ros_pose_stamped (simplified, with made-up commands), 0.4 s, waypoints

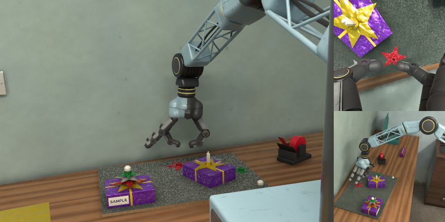R 937 70 90, 2 7 -100, 26 96 7, 27, tips 0 -27 158, 30 122 159, 0 24 160, -30 122 159. Camera -253 371 509, 95 -20 -23, -21 -98 -5
pose: {position: {x: 0.9368, y: 0.0695, z: 0.0900}, orientation: {x: 0.131, y: 0.991, z: 0.036, w: 0.003}}
gripper: {position: 0.0271}
thumb: {thumb_x: 0.0000, thumb_y: -0.0268, thumb_z: 0.1580}
index: {index_x: 0.0303, index_y: 0.1221, index_z: 0.1594}
middle: {middle_x: 0.0000, middle_y: 0.0236, middle_z: 0.1598}
ring: {ring_x: -0.0303, ring_y: 0.1221, ring_z: 0.1594}

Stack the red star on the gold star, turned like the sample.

pose: {position: {x: 0.9707, y: 0.0879, z: 0.0549}, orientation: {x: 0.103, y: 0.994, z: 0.044, w: 0.006}}
thumb: {thumb_x: 0.0000, thumb_y: -0.0275, thumb_z: 0.1581}
index: {index_x: 0.0303, index_y: 0.1246, index_z: 0.1570}
middle: {middle_x: 0.0000, middle_y: 0.0237, middle_z: 0.1597}
ring: {ring_x: -0.0303, ring_y: 0.1246, ring_z: 0.1570}
